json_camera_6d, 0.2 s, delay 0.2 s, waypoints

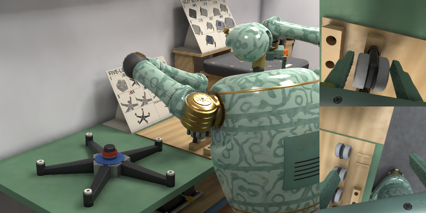R 473 -150 1942, 5 85 53, 97 8 -21, 110. L 147 109 1799, 0 94 33, -76 -21 61, 58. Base. Camera 758, 0 -95 -32
{"right": {"position": [0.473, -0.150, 1.942], "rotation": [0.219, -0.522, 0.824, 0.975, 0.077, -0.211], "gripper": 0.110}, "left": {"position": [0.147, 0.109, 1.799], "rotation": [-0.644, 0.255, -0.721, -0.765, -0.214, 0.607], "gripper": 0.058}, "base": [0.000, 0.000, 0.000]}

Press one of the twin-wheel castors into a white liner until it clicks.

{"right": {"position": [0.472, -0.150, 1.942], "rotation": [0.216, -0.522, 0.825, 0.975, 0.073, -0.209], "gripper": 0.110}, "left": {"position": [0.147, 0.117, 1.801], "rotation": [-0.643, 0.257, -0.722, -0.766, -0.214, 0.606], "gripper": 0.058}, "base": [0.000, 0.000, -0.001]}
